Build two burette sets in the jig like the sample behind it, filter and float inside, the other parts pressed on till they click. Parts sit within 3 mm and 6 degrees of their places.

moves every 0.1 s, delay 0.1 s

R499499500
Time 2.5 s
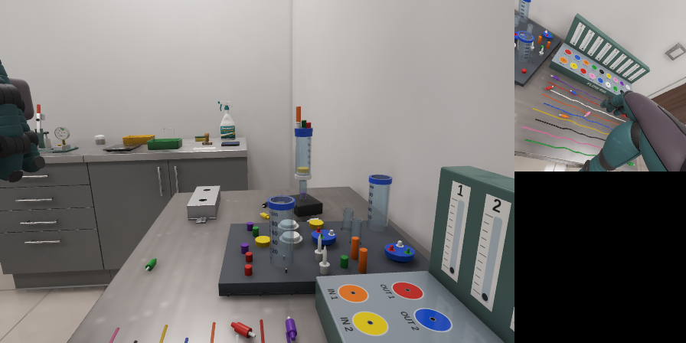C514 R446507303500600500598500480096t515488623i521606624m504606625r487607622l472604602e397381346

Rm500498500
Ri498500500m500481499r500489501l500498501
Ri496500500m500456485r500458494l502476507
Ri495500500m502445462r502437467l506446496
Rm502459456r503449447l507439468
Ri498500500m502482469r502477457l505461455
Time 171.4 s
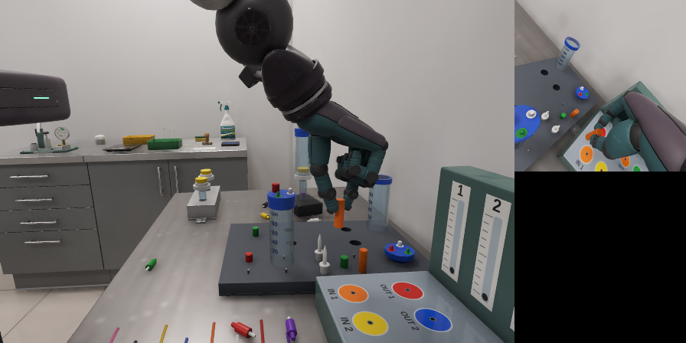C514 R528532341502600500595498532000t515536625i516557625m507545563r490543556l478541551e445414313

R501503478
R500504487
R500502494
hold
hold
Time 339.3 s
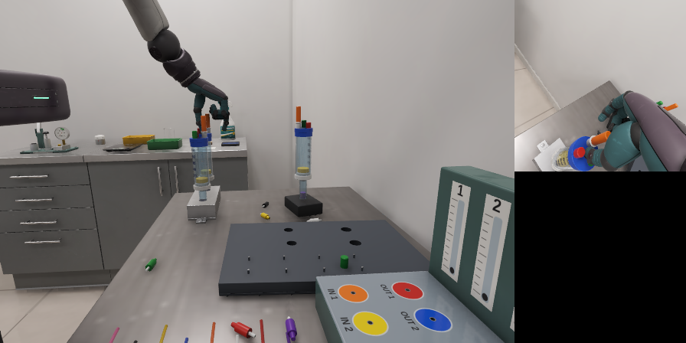C514 R472517461501600503591497542029t516516625i515577625m506543575r490540566l479539560e421392403

R499513499t499500500
R498516499
hold
R498514498
R499510498t498495502
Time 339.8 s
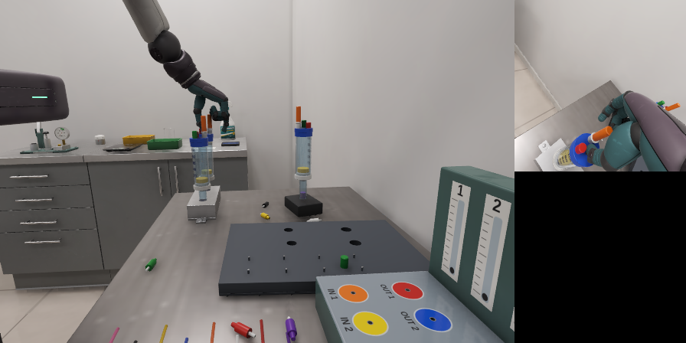C514 R472517462501600504591498542025t516520623i515577625m506543575r490540566l479539560e422393404

R499506497t498493502
R499503497
R499501497t498492502
R499500498t498494502
hold
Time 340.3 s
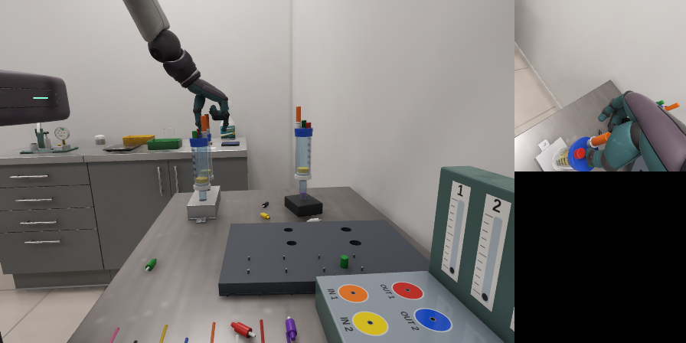C514 R472517461500600503591498542032t515513625i515577625m506543575r490540566l479539560e422393403

hold
Rt499501500
R499501499t500502500
Rt500503499
Rt500503499
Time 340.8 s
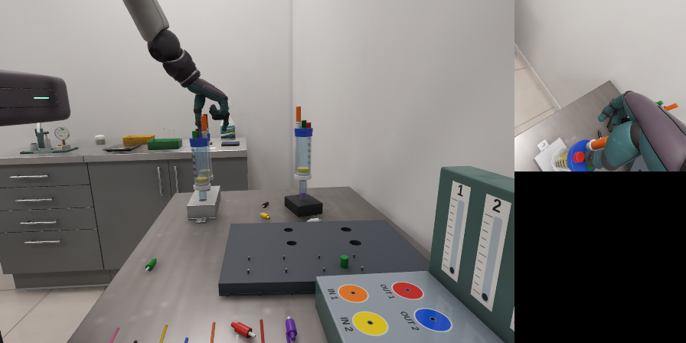C514 R472517461501600503591498542033t514512625i515577625m506543575r490540566l479539560e421392403

Rt500503499
Rt500503499
R499500499t500502500
R499499499
R499498499
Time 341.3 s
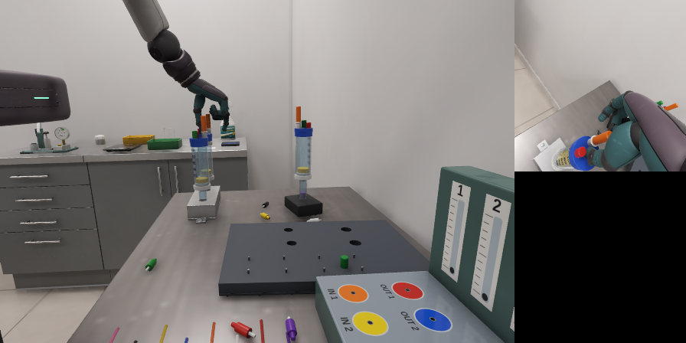C514 R472517461501600503591497542029t514517624i515577625m506543575r490540566l479539560e421392403

R499496499t501500500
R499494499
R499492499
R499490499t500499500
R499489499
R498491499
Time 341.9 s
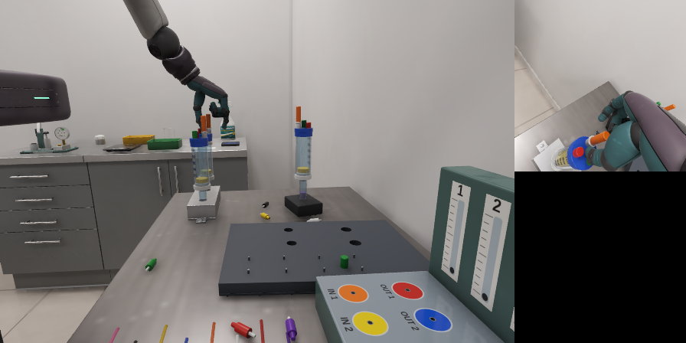C514 R472515461502600503591497542029t515517624i515577625m506543575r490540566l479539560e421391402

hold
R499497499
hold
hold
hold
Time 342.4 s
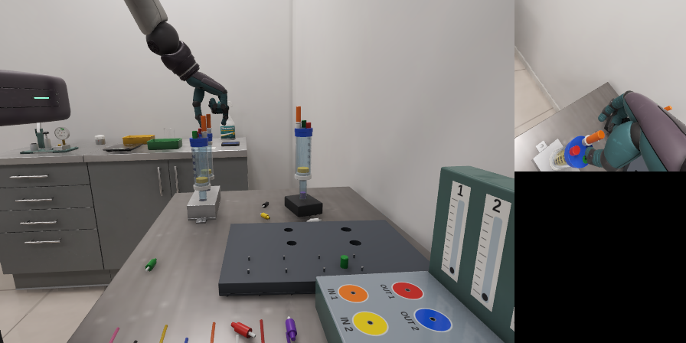C514 R472512461502600503591497542029t515516624i515577625m506543575r490540566l479539560e420390401

R499491499
R499482499
R499467499500501500500
R499457497500503500500
R501452495500505500500
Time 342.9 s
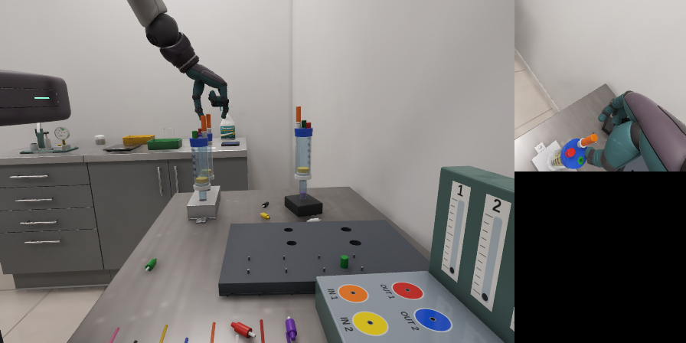C514 R472506461502600503591497541029t515516624i515577625m506543575r490540566l479539560e419388398

R503455490500508500500
R509467481499509500500
R515481471499511500500
R522497460499512500500
R527510451500514500500
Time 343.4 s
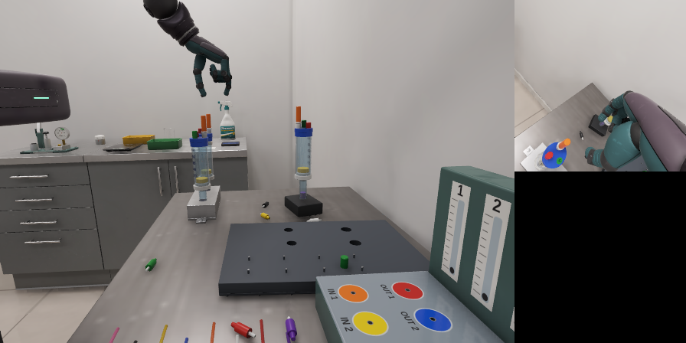C514 R476492455502600502595497530029t515516624i515577625m506543575r490540566l479539560e415382387

R530519446500515500500
R531526444500516500500t500506500i500495500
R531529444499516500500t500512500i500489500
R531532445499516499500t500508500i500492500
R530533445499516499500t500504499m500500499r500500499l500500499
